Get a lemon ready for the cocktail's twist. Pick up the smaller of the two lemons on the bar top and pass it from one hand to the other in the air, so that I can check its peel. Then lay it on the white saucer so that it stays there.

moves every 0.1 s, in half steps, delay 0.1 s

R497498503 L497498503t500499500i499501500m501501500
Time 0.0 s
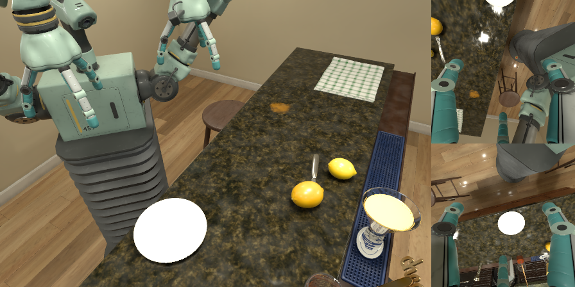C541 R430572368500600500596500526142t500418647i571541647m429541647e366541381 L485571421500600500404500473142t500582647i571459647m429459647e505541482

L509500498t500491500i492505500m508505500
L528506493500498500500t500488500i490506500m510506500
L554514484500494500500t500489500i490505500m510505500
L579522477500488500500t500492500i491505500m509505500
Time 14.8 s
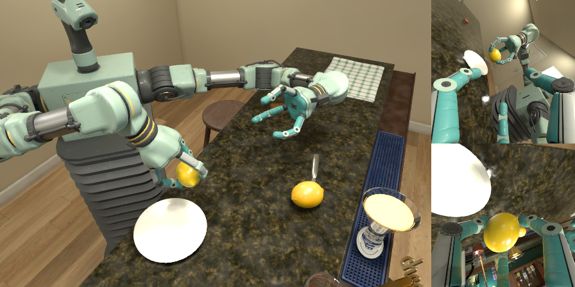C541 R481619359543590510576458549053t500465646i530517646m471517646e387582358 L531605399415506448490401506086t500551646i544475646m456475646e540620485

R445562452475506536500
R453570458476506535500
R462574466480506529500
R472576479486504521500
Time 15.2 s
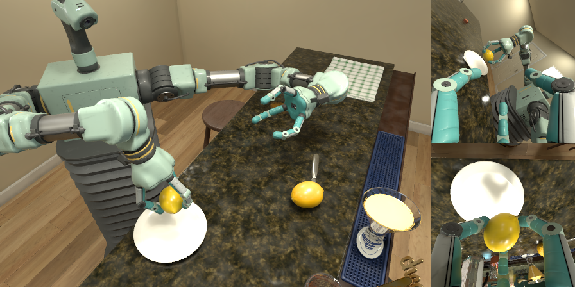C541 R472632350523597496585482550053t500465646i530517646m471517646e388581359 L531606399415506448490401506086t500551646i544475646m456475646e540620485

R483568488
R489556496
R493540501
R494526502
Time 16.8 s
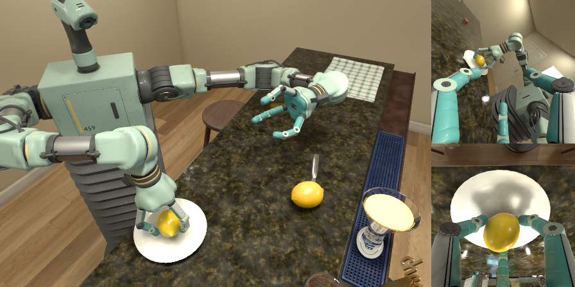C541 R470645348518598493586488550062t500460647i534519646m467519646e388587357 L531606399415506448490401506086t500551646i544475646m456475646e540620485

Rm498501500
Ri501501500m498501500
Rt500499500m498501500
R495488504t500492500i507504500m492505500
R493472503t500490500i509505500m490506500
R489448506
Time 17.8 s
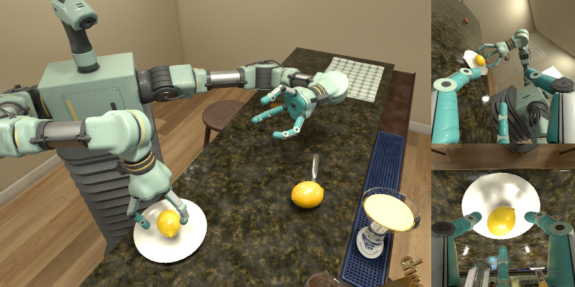C541 R468632349518598493586488550085t500449646i544525646m456525646e386577360 L531605399415506448490401506086t500551646i544475646m456475646e540620485

R485416507
R488432504
R491446505
R491462505
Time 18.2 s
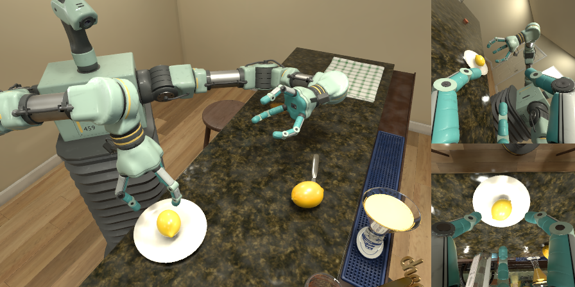C541 R466618350518598493586488550085t500449646i544525646m456525646e385570363 L531605399415506448490401506086t500551646i544475646m456475646e540620484

hold
hold
hold
hold
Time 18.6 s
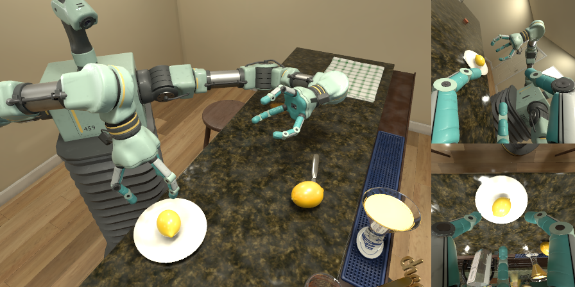C541 R466615350518598493586488550085t500449646i544525646m456525646e385568364 L531606399415506448490401506086t500551646i544475646m456475646e540620484

R497498503
hold
hold
hold
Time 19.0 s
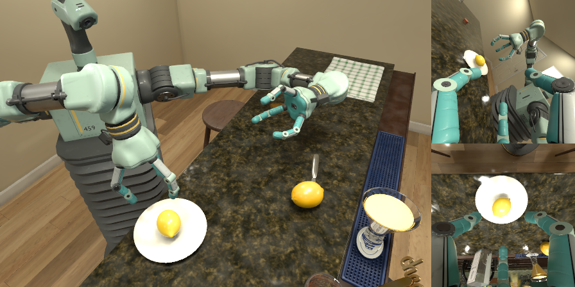C541 R466615350518598493586488550085t500449646i544525646m456525646e385568364 L531606399415506448490401506086t500551646i544475646m456475646e540620484

hold
hold
hold
hold
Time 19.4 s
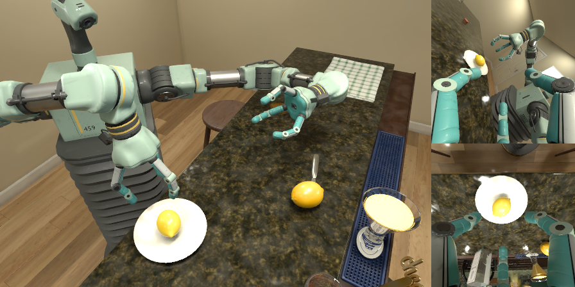C541 R466615350518598493586488550085t500449646i544525646m456525646e385568364 L531605399415506448490401506086t500551646i544475646m456475646e540620484

done
